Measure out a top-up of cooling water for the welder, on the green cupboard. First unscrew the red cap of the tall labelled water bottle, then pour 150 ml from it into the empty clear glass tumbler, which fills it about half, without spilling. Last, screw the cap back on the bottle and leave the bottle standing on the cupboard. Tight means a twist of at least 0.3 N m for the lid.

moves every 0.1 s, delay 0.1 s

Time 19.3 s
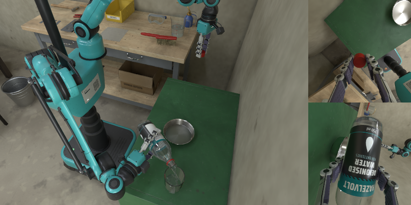C547 R497679367558505581494401510073e418607370 L552637464500600500429500429033e451566501

hold
hold
R499496501
hold
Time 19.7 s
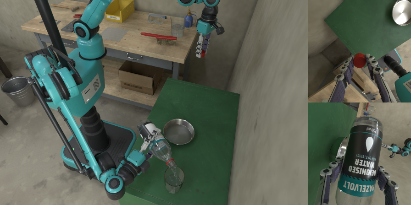C547 R497679367558504581495401509073e418607370 L552637464500600500429500429033e451566501

hold
R499496502501500500500
hold
R500496502501500501500
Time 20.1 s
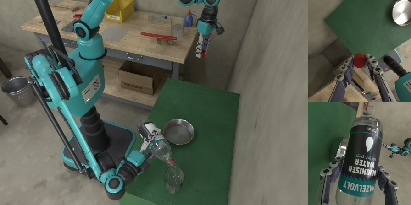C547 R497679367558504581495400508073e418607370 L552637464500600500429500429033e451566501

hold
R499496501
R499496501
R499496501501500500500
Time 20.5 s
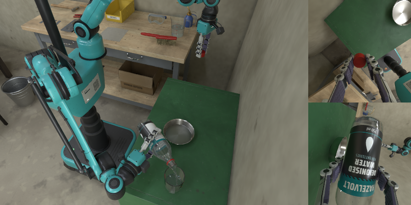C547 R497679367558504581496400508073e418606371 L552637464500600500429500429033e451566501

hold
hold
hold
hold
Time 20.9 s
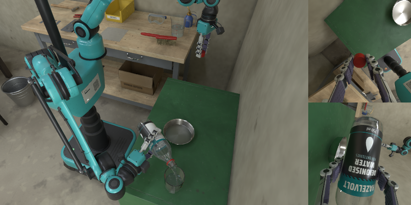C547 R497678367558503581496400507073e418607370 L552637464500600500429500429033e451566501

R499496502
hold
hold
R499497502
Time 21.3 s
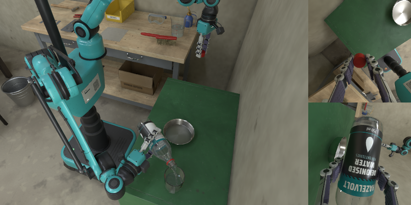C547 R497678367558503581496400507073e418606371 L552637464500600500429500429033e451566501

hold
hold
hold
hold
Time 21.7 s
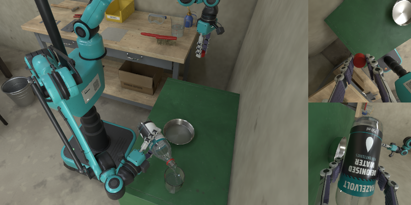C547 R497678367558503581496400507073e418606371 L552637464500600500429500429033e451566501

hold
hold
hold
hold
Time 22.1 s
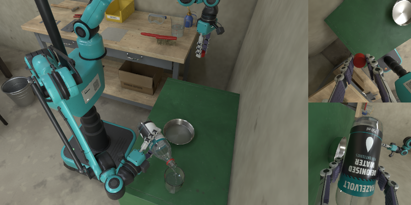C547 R497678367558503581496400507073e418606371 L552637464500600500429500429033e451566501

hold
R499496502500500501500
R499496502501500501500
hold
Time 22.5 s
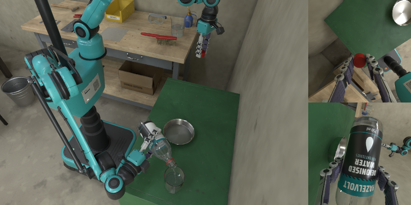C547 R497678367558503581496400507073e418606371 L552637464500600500429500429033e451566501

R499496501
hold
R500497501
R500503501496500498500
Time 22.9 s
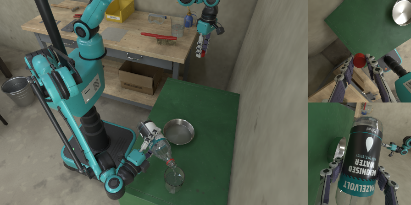C547 R497678367558503581496400506073e418606371 L552637464500600500429500429033e451566501

R500509501492500496500
R500509501487500493500
R500506500485500492500
R500502499484500491500
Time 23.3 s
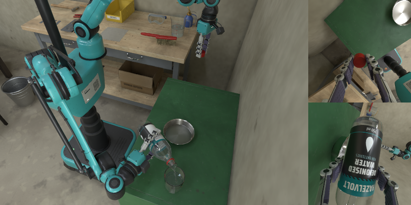C547 R498681367558509581489402519073e418606371 L552637464500600500429500429033e451566501

R501499498485500492500
R501498498490500495500
hold
hold
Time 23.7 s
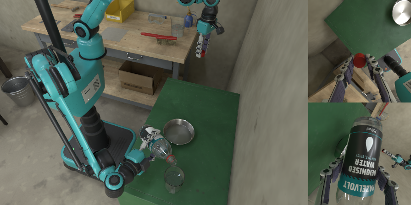C547 R498682366559516579482407532073e417603372 L552637464500600500429500429033e451566501

hold
hold
hold
hold
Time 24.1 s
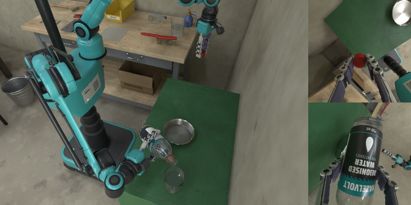C547 R498682365559516579482407532073e417603372 L552637464500600500429500429033e451566501

hold
hold
hold
hold
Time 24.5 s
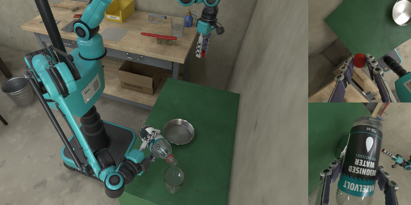C547 R498682366559516579482407532073e417603372 L552637464500600500429500429033e451566501

hold
hold
hold
R503492508498500499500
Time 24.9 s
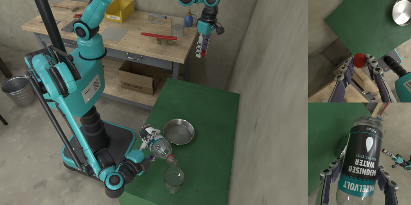C547 R498682366559515579482407532073e417603372 L552637464500600500429500429033e451566501

R507486515495500497500
R515478527490500494500
R521472537486500492500
R526470545484500491500
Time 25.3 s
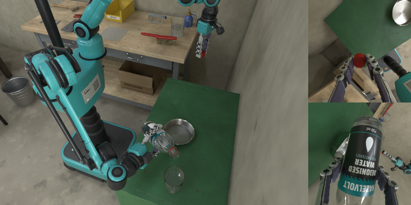C547 R502677371560519578477411539073e418598375 L552637464500600500429500429033e451566501

R528471548483500491500
R529474548483500490500
R529477549483500490500
R530480550483500490500
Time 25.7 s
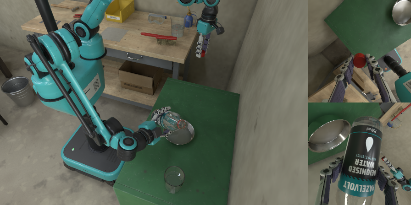C547 R513668390563529572466426559073e420580391 L552637464500600500429500429033e451566501

R531482551483500490500
R531486552483500490500
R531489552483501490500
R531493552483501490500
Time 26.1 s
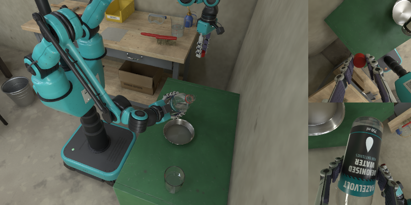C547 R523663406566535566459443571073e421574401 L552637464500600500429500429033e451566501

R531497552482501490500
R530502551481500490500
R530507549481500489500 L498498499
R528514546481500489500 L495498492
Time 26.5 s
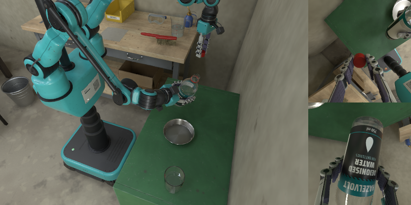C547 R535664424572540557454466582073e423569413 L552637464500600500429500429033e451566501

R526520542482500489500 L491498481
R523530537482500490500 L486498467
R519537531484500491500 L482498456
R513538522489500494500 L480500451
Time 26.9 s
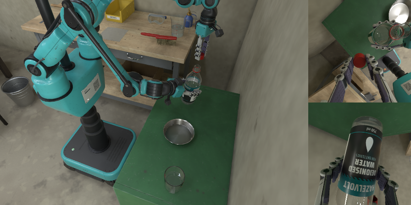C547 R544673438577542548451491587073e429573422 L550637457500600500429500429033e451566499

R507534513 L481503453
R502524505 L486508467
R499515502 L492512482
L496509494
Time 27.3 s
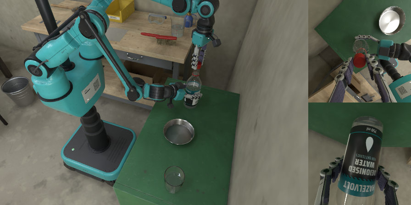C547 R547684443579542545450499587073e438582425 L544639442500600501429501429033e449567493

R499501501
R499498500499500500500
hold
hold
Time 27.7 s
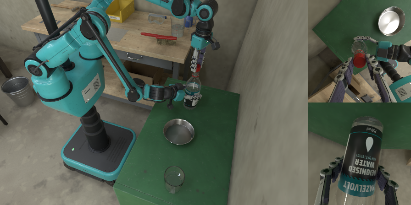C547 R547686443579542545450500587073e439583425 L544641441500600500429500429033e450567493

L499503501
L499507501
L499511501
L499513500
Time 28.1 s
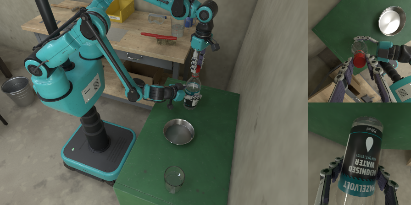C547 R547686443579542545450500587073e439583425 L544643441500600500429500429033e450567493

L498512500
L498509500
hold
L499501500500501500500
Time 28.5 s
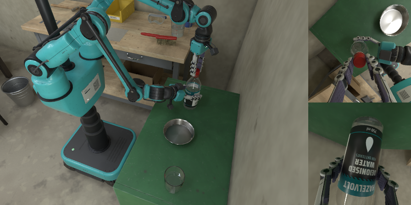C547 R547686443579542545450500587073e439583425 L544648441500600500429500429033e450568492

L499500500500509500500
L499500500500520500500
L499500500500537500500
L499500500500552500500
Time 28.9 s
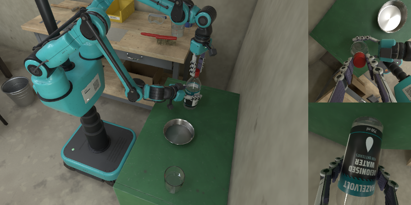C547 R547686443579542545450500587073e439583425 L544648441500600500416500446033e450568492

L499500500500562500500
L499500500500566500500
L499500500500567500500
L499500500500567500500
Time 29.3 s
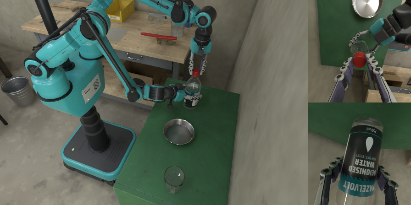C547 R547686443579542545450500587073e439583425 L544648441500600500402500520033e450568492

L499500500500567500500
L499500500500566500500
L499500500500566500500
L499500500500567500500
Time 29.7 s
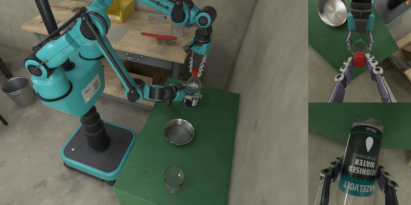C547 R547686443579542545450500587073e439583425 L544648441500600500446500584033e451568492

L499500500500567500500
L499500500500567500500
L499500500500567500500
L499500500500567500500
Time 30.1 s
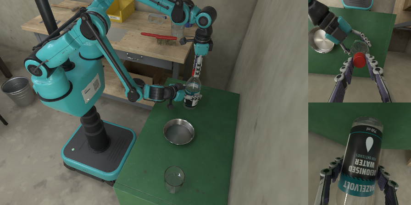C547 R547686443579542545450500587073e439583425 L544648441500600500524500597033e451568492

L498500500500567500500
L498500500500567500500
L498500500500567500500
L499500500500567500500
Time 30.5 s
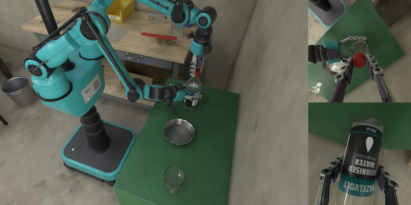C547 R547686443579542545450500587073e439583425 L544648441500600500587500549033e451568492

L499500500500567500500
L499500500500567500500
L498500500500566500500
L498500500500564500500
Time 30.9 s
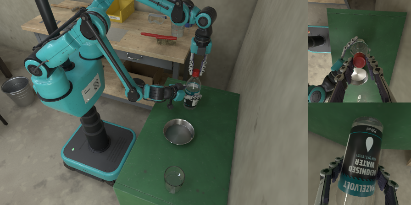C547 R547686443579542545450500587073e439583425 L544648441500600500598500481033e451568492

L498500500499553500500
L499500500499540500500
L499500500500524500500
hold
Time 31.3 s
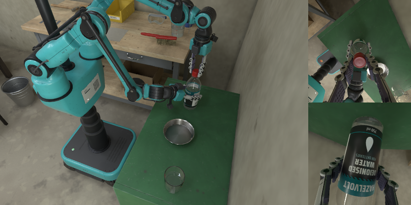C547 R547686443580542543452500588073e439583425 L544648441500600500571500430033e450568492

hold
hold
R498498501500497500500
hold
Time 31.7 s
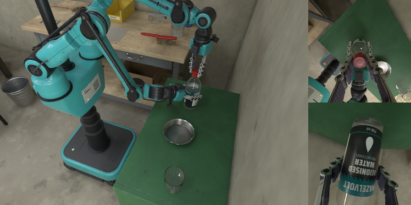C547 R547686443579542544452500588073e439583425 L544648441500600500568500426033e450568492

hold
R499499501500499500540 L499500500499503500540
R499499501500499500540 L499500500499503500540
R499499501500498500540 L499500500500503500540
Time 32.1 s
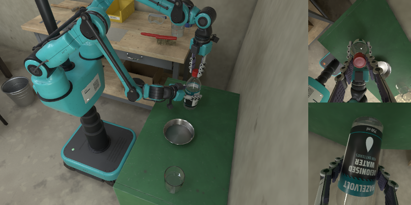C547 R547686443580542543452500588073e439583425 L544649441500600500567500426035e450568492

R499499501500498500540 L499499500500502500540
R499499500500499499540 L499498500500501500540
R499499500500500499540 L499498500500501500540
R499498500500500500540 L499498501500501500527
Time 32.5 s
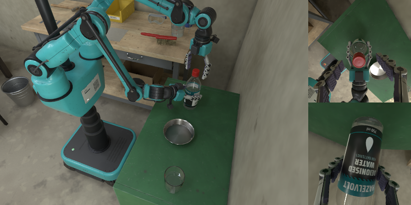C547 R547686443579542544451501587082e439583425 L544649441500600500566500425100e451568492

R499498500501500500523
hold
hold
hold
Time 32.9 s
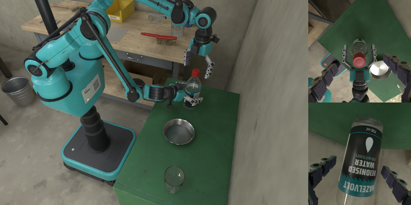C547 R547686443579542545451500587116e439584425 L544649441500600500566500424116e451568492

hold
R499498500
R495496498 L498493500
R490493495 L498487500
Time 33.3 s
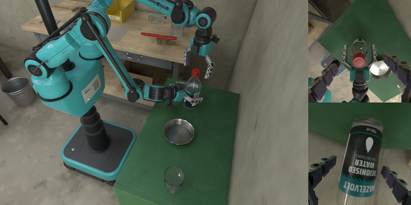C547 R547686443579542545451500587116e439584425 L544649441500600500566500424116e451568492

R482487490 L497479501
R475482486 L496473502
R469479483 L494470503
R467478483 L492469504
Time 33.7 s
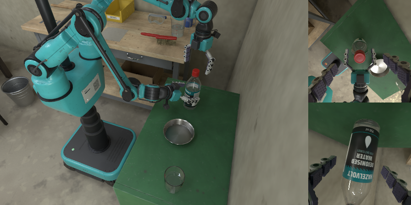C547 R541682439579542545451500587116e436580423 L543642441500600500566500424116e449567493

R467479482 L490471505
R469480484 L488474506
R476484487 L488480506
R483488492 L490486505
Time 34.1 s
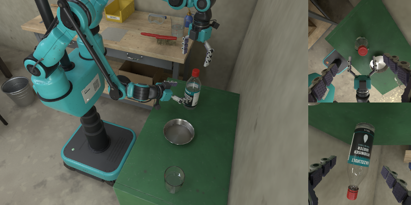C547 R530675433579542545451500587116e428572420 L540632443500600500566500424116e446564495

R491493496
R496496498
hold
hold
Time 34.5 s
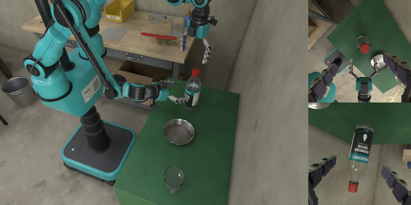C547 R527673431579542545451500587116e425569419 L538630444500600500566500424116e444562496

hold
hold
hold
hold
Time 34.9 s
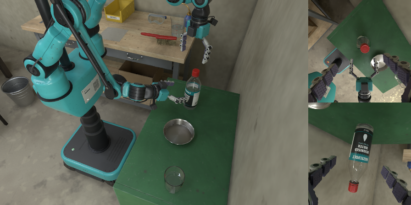C547 R526673431579542545451500587116e425569419 L538630444500600500566500424116e444562496

R499499500
hold
hold
hold
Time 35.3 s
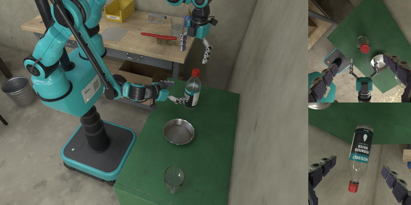C547 R527673431579542545451500587116e425569419 L538630444500600500566500424116e444562496

hold
hold
hold
hold
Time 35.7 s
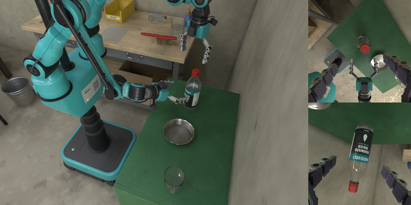C547 R526673431579542545451500587116e425569419 L538630444500600500566500424116e444562496

hold
hold
hold
hold
